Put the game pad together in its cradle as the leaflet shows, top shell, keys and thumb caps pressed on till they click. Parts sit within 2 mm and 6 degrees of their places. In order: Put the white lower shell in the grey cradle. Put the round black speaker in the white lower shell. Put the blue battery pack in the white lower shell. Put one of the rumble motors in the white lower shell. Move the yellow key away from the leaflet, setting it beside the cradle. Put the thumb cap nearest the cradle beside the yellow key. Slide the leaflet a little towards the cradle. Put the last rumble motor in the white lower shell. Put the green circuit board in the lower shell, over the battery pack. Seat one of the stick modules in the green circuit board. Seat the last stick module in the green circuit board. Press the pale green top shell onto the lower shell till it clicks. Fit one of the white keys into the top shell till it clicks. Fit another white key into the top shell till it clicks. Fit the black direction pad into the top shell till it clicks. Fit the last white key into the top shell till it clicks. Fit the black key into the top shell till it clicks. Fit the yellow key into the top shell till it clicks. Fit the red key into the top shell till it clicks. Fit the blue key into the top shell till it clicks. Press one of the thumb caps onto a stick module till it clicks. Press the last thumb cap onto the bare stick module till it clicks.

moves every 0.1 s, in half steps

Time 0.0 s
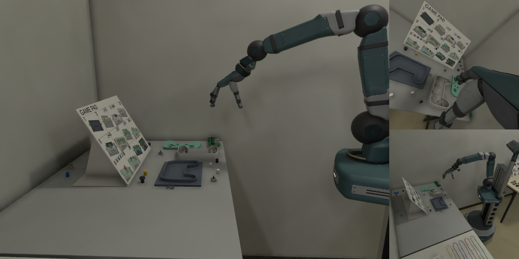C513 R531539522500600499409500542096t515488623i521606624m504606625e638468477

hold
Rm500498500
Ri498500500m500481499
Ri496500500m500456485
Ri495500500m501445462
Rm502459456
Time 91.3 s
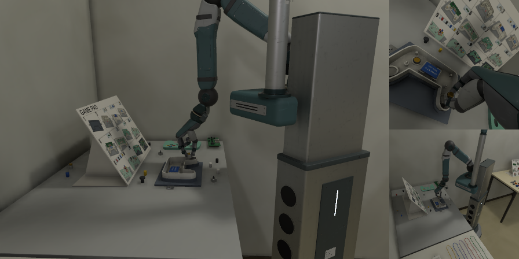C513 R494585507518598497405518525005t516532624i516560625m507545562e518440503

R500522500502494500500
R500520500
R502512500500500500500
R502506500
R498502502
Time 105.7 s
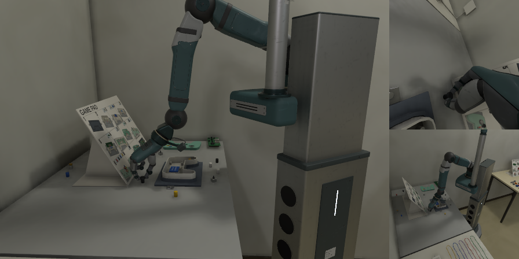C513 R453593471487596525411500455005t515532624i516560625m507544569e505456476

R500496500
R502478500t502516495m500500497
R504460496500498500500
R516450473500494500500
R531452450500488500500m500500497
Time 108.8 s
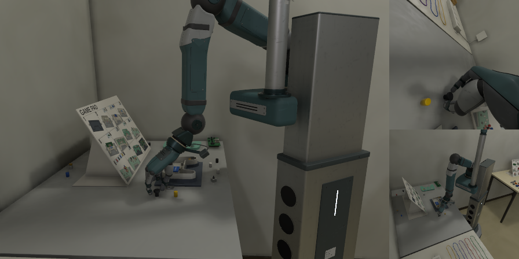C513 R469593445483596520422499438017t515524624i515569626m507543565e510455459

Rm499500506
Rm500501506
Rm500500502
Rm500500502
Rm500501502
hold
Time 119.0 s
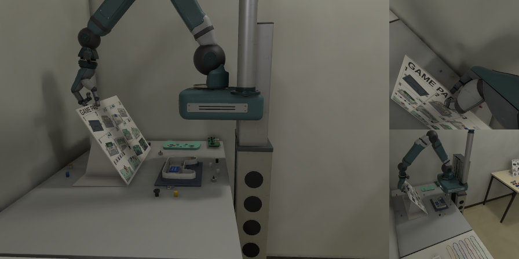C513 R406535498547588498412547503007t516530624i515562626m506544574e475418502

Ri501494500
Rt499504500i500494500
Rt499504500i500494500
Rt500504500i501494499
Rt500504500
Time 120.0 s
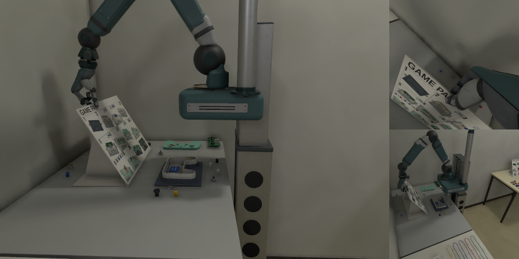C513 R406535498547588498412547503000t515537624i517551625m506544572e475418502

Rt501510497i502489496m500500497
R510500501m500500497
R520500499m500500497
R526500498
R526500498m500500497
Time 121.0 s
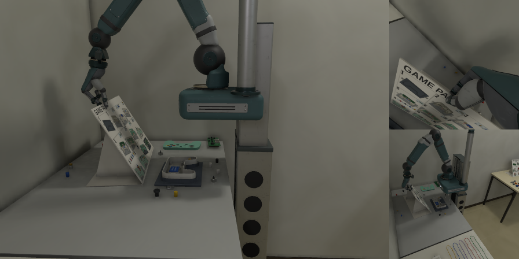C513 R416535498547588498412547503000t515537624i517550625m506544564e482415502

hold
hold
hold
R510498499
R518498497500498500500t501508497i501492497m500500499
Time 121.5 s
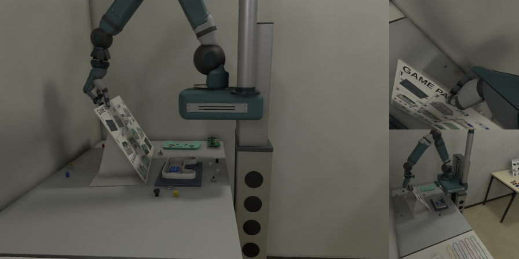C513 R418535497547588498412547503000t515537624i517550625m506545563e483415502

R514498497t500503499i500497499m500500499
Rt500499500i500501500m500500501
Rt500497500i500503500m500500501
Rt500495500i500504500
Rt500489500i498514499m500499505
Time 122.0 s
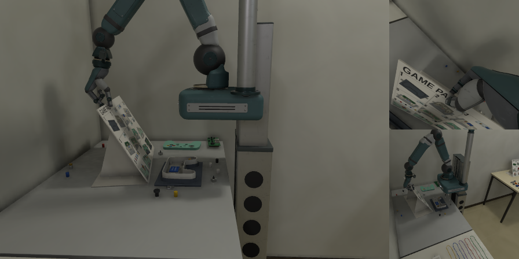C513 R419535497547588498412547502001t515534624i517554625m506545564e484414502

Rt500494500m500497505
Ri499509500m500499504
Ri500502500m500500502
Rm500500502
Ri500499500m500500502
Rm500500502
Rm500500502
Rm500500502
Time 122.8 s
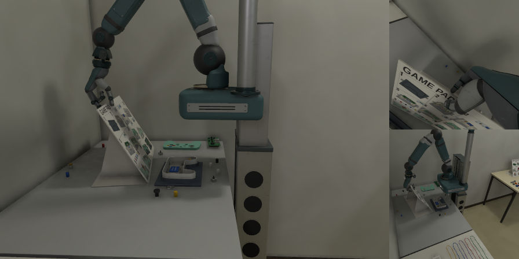C513 R419535497547588498412547502010t515529624i515565625m507543571e484414502

Rm500500502
R500498500m500500502
R492484499m500501502
R482470499
R480464499
R482468499
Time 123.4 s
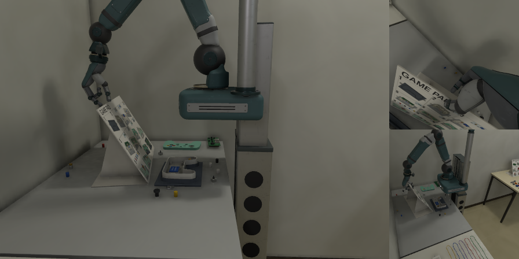C513 R416530497547588498412547502011t515529624i515565625m507544574e486414502

R488482499t500501500
R496494500
hold
hold
hold
R492494503502492504500t500497500i499503500
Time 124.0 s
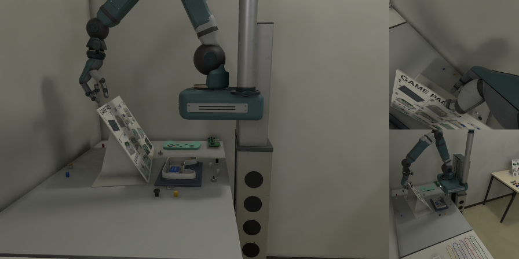C513 R415527497547588498412547502010t515529624i515565625m507544574e486414502

R477488509503482508500
R447496513505476514500i500502500
R421508517507474518500
R413512516509472521500
R425510513509472521500
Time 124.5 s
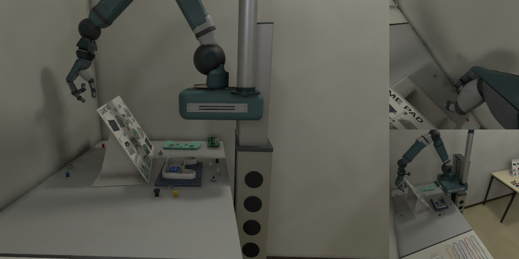C513 R401527500536593510408537487014t515527624i515567625m507544574e479416502

R441512510511470521500
R449518509513468521500
R455528507513470519500
R461538507515470519500
R465556508515470519500
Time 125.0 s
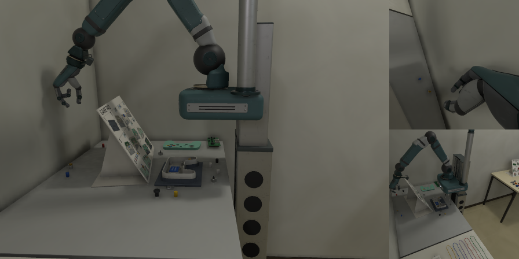C513 R384534504511595529411523461014t515526624i515567625m507544574e471421502

R470574506517470517500
R474592504515474515500
R478604505513478513500
R486612503509484509500
R492614501508490507500
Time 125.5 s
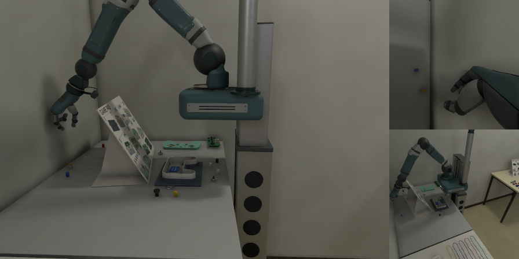C513 R377559506492591542419519445014t515526624i515567625m507544574e454433502

R494612500506492504500
R498608500504494504500
R500588500
R502564500
R500532498
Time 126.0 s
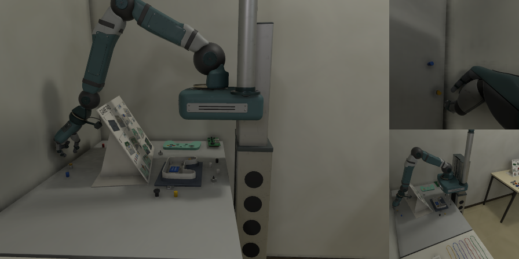C513 R376584506488589544421518442014t515526624i515567625m507544574e440450502

R502510498
hold
hold
R496518498
R494534496
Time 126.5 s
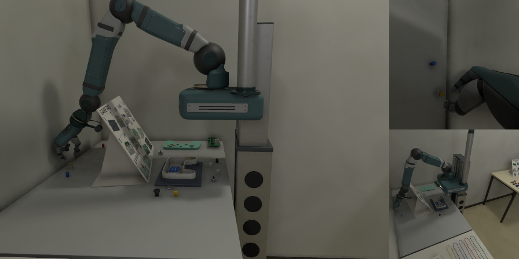C513 R376586506488589544420518442014t515526624i515567625m507544574e439453502

R494536498
R498532498
R498528498
R500524498
R502516500
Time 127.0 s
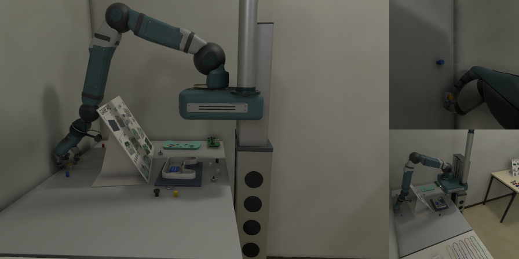C513 R375595505488589544421518442014t515526624i515567625m507544574e435460502

R500504500
hold
Rt500505500i500497500
hold
Rt500505500i500497500
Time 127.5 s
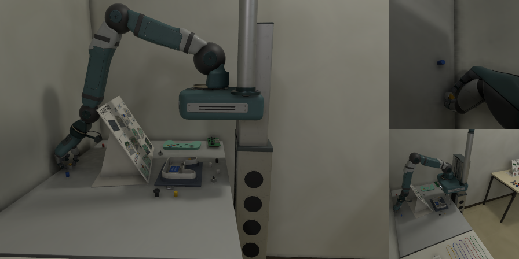C513 R375595505488589544420517442009t515530624i515565625m507544574e435460502

Rt500504500i500496500
Rt500504500
Rt500504500i500496500
Rt500501499i500498499
Rt501505498i501494498m500500498
Rt501509497i501490497m500500497
Rm500500497
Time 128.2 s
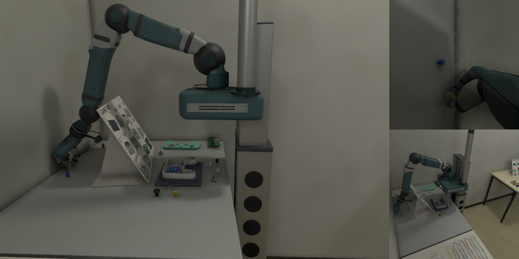C513 R375595505488589544420517442004t515533624i515562625m507544572e435460502

Ri501491498m500500497
Rm500500497
Rm500500497
Rt501509497m500500497
hold
R502498502m500500497
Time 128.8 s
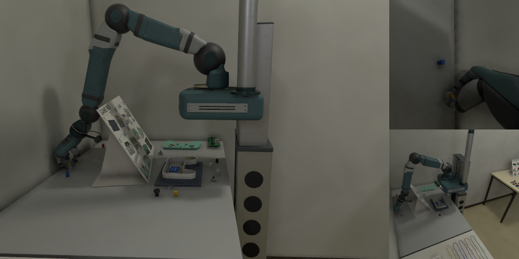C513 R375595505488589544420518442004t515533624i515562625m507544568e435460502

R502476500
R500448500t501507499i501493498m500500497
R502418498500498498500t501503500i501496499
R504400496i501497499
R507392492500498496500m500500501
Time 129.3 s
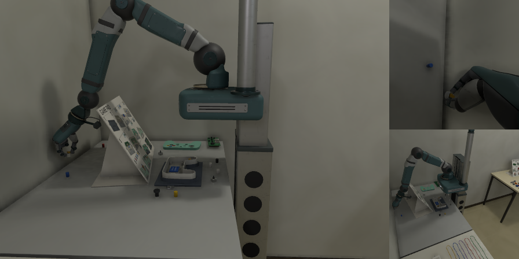C513 R375579505488589544421518441005t515533624i516562625m507544564e442447501

R511390489500498496500t500505498i500495498
R517392483500496494500t500506498i500494498
R522394477501496490500t501507498i501493498m500501499
R528398470501494488500t501508498i501492498
R535404460501492486500t501509497i502491497m500501498
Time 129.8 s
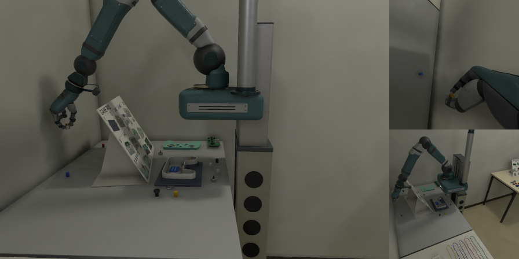C513 R380550499492590544425523438005t515534624i515562625m507545564e461427499

R541414449501490484500
R548424439501486482500
R555440429501484480500i501491498
R561456420503482478500
R564474412503478478500
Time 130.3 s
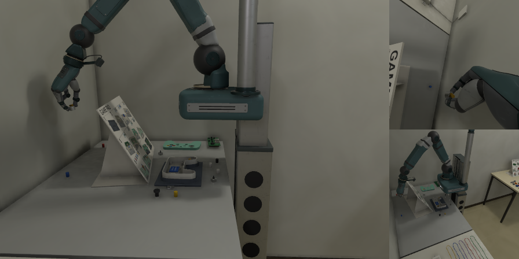C513 R394532482500590544439535429005t515534624i516562625m507545563e476418495

R566490408503476480500
R566506404505476482500
R564518404505476484500
R562530404505474488500
R560538406503474492500
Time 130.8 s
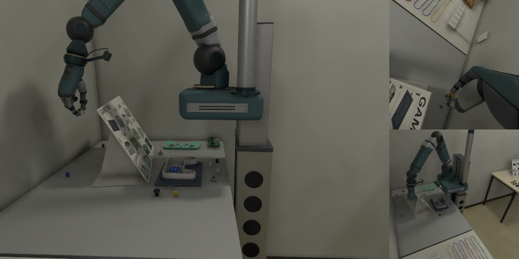C513 R411534459501587549463545419005t515534624i516562625m507545563e480418486

R560546408502476496500
R560552410500476498500
R560558414498476502500
R558562416493476508500
R561564420491476511500
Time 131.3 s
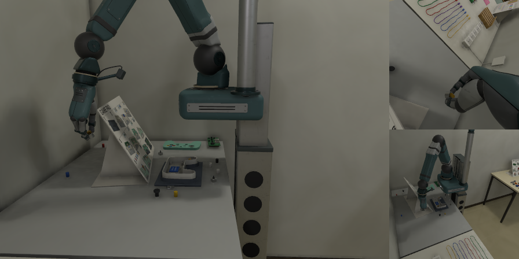C513 R425548436490588547482545413005t515534624i516562625m507545563e478422474

R565564424487476513500
R569564428485476515500
R575564433483474515500
R580560437481474515500
R586558442481474515500
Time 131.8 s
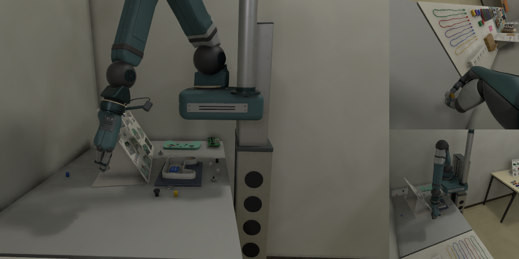C513 R442564418469590531498532405005t515534623i516562625m507545563e480428460

R590560446481472513500
R591562450483472511500
R589564454486474507500
R583566459488476505500
R562562472492482503500
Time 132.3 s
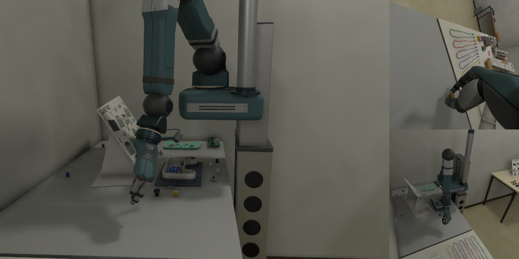C513 R463581405456589510519520404005t515534623i516562625m507545563e485440442

R537552484496490502500
R518530493
R510510497t501506499i501492498
R506502498498500500500t501503500i500495499
Rt501502500i500496499m499499502
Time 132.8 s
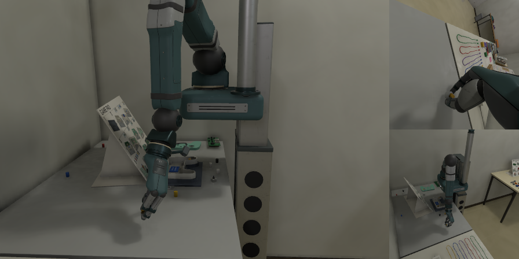C513 R468588403455589506523518404005t515533624i516562625m507545563e486447437

hold
R500502500t500504499m500499503
R500516500
R500532500502498500500
R500534500
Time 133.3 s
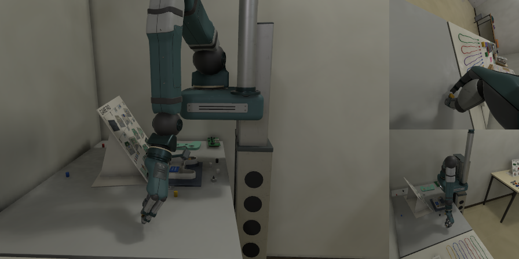C513 R468592403455589506523518404005t515533624i515562625m507544566e485450435

R500526500
R500514500
hold
hold
Rt500503499i500497499
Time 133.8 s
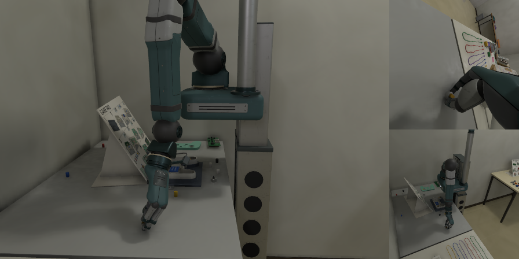C513 R468595403455589506524518405005t515533624i515562625m507544566e485453433

R500502502t500501500i500499500
Rt500499500i500501500
Rt500497500i500503500
Rt500495500i500505500
Rt500492500i500508500m500499503
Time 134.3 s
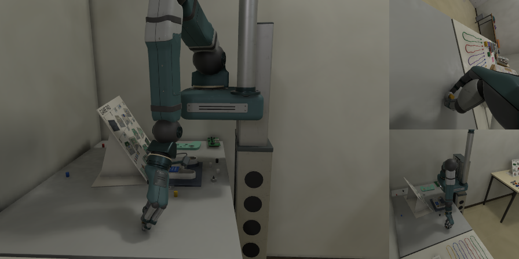C513 R468595403455589506523518405008t515530624i515563625m507544566e484454433

Rt500494500i500509500m500499505
Rt500497500i500509501m499500505
Ri500508501m499500505
Ri499507501m500500502
Ri499507501m500500502
Ri499507501
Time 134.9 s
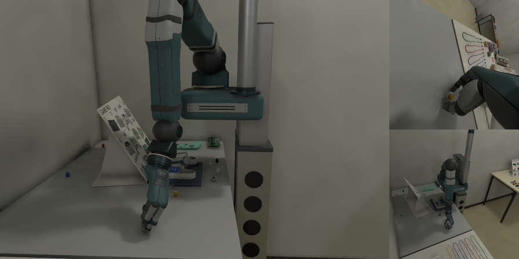C513 R468595403455589506523518404017t515524624i515570625m506543573e484453433

hold
R500498500m500501501
R500476500
R498452500500502498500t500501500i500499501
R496440500496512494500t501507499i501492499m500500499
R496444502495522488500t500501500i500494500m500500501
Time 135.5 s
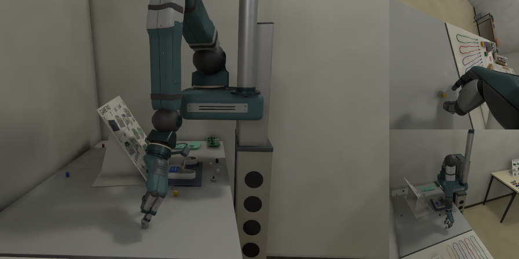C513 R468588403456590506522518404019t515525624i515574626m506544574e486445437

R494460500493528486500t500507498i501491498m500500499
R492478499491530483500t500497500i500499500m500500501
R492488499491532483500
R492492501489532481500t500496501
R494494502489532481500
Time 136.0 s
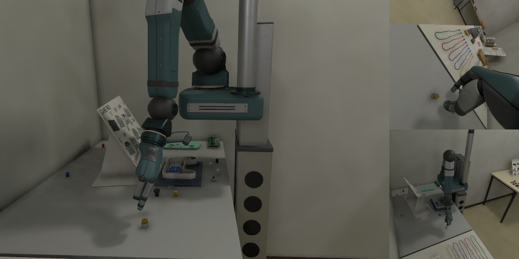C513 R467580403474596509494507400015t515526624i515568625m506544574e486440442

R494496502489532483500
R492498501489532483500
R492502503489532481500
R494506504489532481500
R494510504491530483500
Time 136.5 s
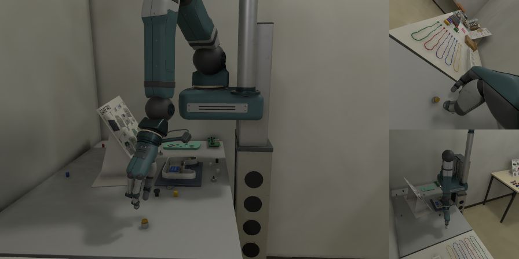C513 R466580403491599505468501405015t515525624i515568625m506544574e483441443

R496518502493522487500
R496522502495516492500
R498516502496508496500
hold
hold
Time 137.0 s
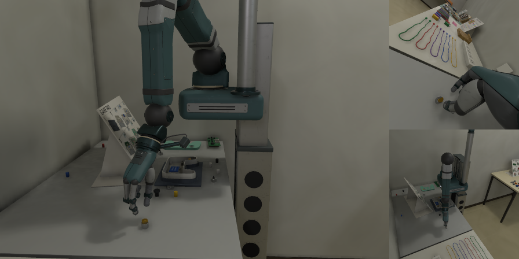C513 R466584403500600500453500412015t515525624i515568625m506544574e481444441

R498500500500500500500
R500502500
R504516498
R508530499500498500500
R508534499
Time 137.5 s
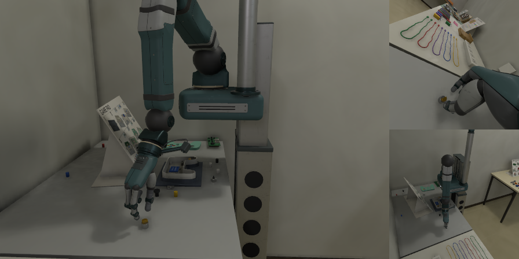C513 R467589403501600500454500411015t515525624i515568625m506544574e481447439

R506532498
R502528498
R500524500
R500514502
hold
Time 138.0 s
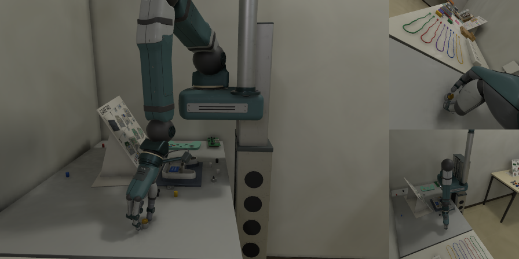C513 R467595403501600500454500411015t515525624i515568625m506544574e479454435

R502500500
Rt500505500i500495500
hold
Rt500505500i500495500
Rt500504500i500495500
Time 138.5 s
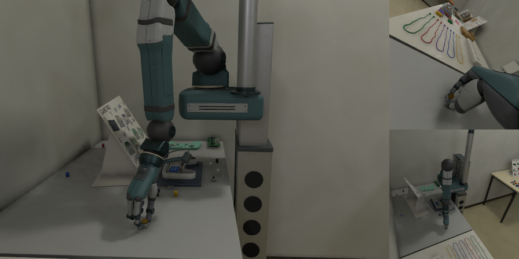C513 R467595403501600500454500411008t515530624i516563625m506544574e479454435

Rt500504500i500495500
Rt499504500i500495500
Rt500502499i501497499
Rt500506498i501494498m500500498
Rt501510496i502490496m500500497
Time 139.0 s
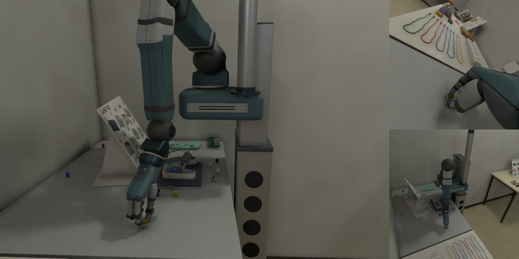C513 R467595403501600500454500411005t515532624i516560625m506544574e479454435

hold
Rt501511497i501490497m500500497
Rm500500497
Rm500500497
Rm500500497
hold
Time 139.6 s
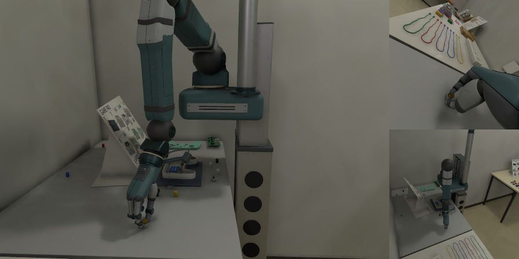C513 R467595403501600500454500411004t515533624i515560625m507544569e479454435

R500496500m500500497
R498476500
R492454505500502500500m500500497
R466450522500510500500
R437460540502520498500m500500497
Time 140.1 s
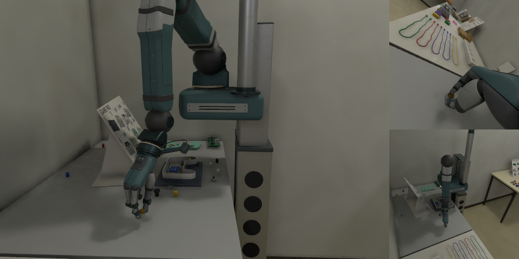C513 R464587404500600500451500413004t515533624i515560625m507544565e479447440

R418476553500528498500
R414490562496530502500
R417500573494530506500
R423506579491528507500
R424508581493528508500
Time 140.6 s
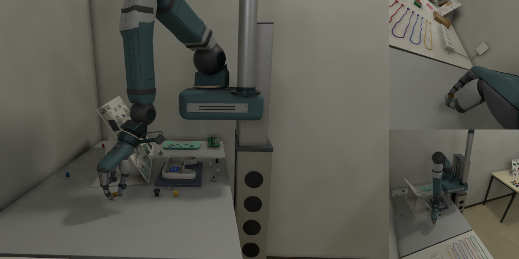C513 R443584421498600495430495429004t515533624i515560625m507544563e466445451

R429506577498526506500
R442504562502520502500
R457504545502514500500
R474502524
hold
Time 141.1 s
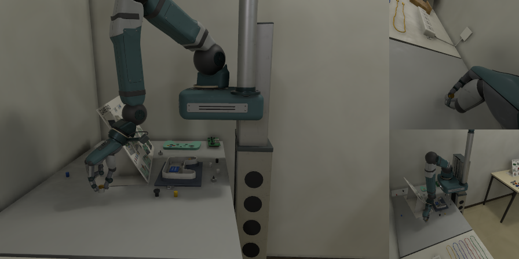C513 R430585434496600495420494441004t515533624i515560625m507544563e457447459

hold
R500500504
R500500502500500500500
hold
B498500500
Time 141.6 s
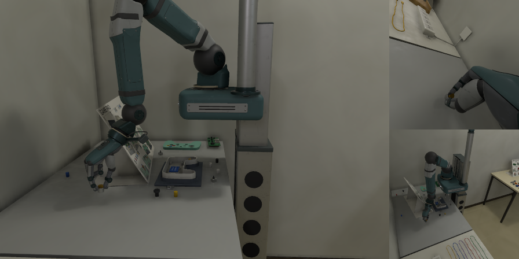C513 R430585435495600496420494441004t515533624i515560625m507544563e457447460

B493500502
B486500504
B478500507
B470500509
B462500511
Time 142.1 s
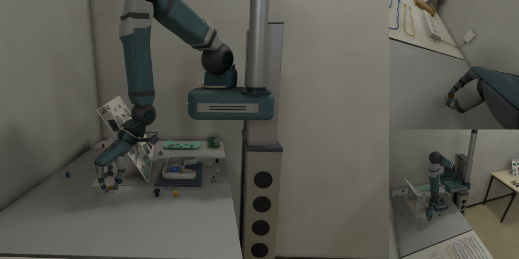C513 R440586432496600496421494440004t515533624i515560625m507544563e467447457

B456499513
B450499516
B445499516
B440499516
B436499518
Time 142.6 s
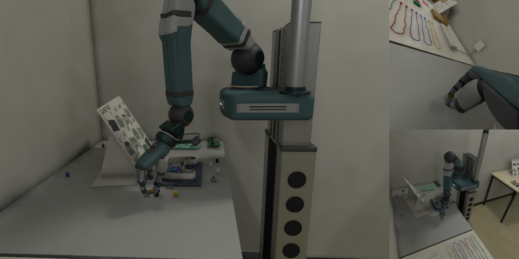C513 R472586425496600495424494435004t515533624i515560625m507544563e497447451

B433499519
B430499520
B428499520
B428499521
Rt502510498m500501500 B428498521
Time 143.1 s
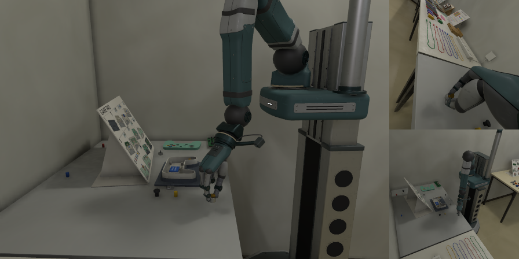C513 R516585418496600495429494430004t515533624i515560625m507544563e538447446

B430498521
B432499518
R500500502 B434499517
B437499518
B442499517
